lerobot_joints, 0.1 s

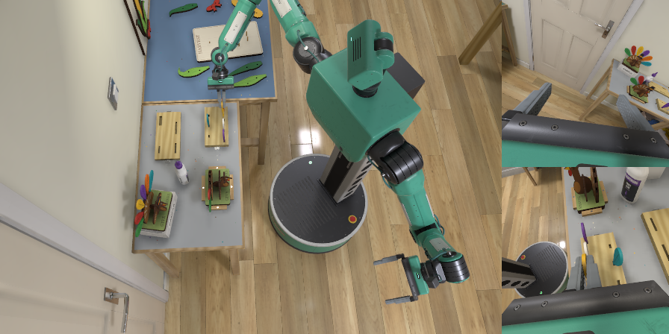R joints 64 103 -103 119 -47 32 -86, 357 -433 165, 34 61 -72, 87 -49 -1, 5. L joints -15 31 76 132 -84 98 -13, 319 520 404, 82 -35 -45, -29 -94 19, 110. Torso joints 789. Base. Camera 776 442 1734, -22 -33 -92, -85 53 1
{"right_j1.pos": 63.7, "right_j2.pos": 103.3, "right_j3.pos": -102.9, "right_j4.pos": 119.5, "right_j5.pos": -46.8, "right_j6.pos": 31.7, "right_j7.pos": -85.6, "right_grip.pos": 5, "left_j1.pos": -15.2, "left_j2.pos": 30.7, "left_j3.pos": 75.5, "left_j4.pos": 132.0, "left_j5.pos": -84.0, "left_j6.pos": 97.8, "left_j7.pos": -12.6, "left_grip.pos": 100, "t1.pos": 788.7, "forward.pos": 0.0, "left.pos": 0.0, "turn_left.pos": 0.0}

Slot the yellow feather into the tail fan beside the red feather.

{"right_j1.pos": 64.9, "right_j2.pos": 104.5, "right_j3.pos": -96.1, "right_j4.pos": 123.9, "right_j5.pos": -55.2, "right_j6.pos": 35.3, "right_j7.pos": -71.6, "right_grip.pos": 0, "left_j1.pos": -15.2, "left_j2.pos": 30.6, "left_j3.pos": 75.4, "left_j4.pos": 131.9, "left_j5.pos": -84.1, "left_j6.pos": 97.7, "left_j7.pos": -12.7, "left_grip.pos": 100, "t1.pos": 789.7, "forward.pos": 0.0, "left.pos": 0.0, "turn_left.pos": 0.0}
